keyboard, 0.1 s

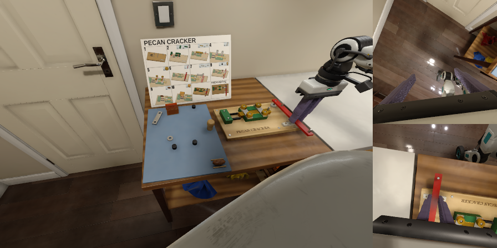R 443 389 406, 0 100 0, -98 0 -18, 22. L -440 255 -12, 0 100 0, 66 0 76, 128. Base. Head -29 46. Camera 445, 0 72 70, 100 0 0

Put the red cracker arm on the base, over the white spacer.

R> f1 x13
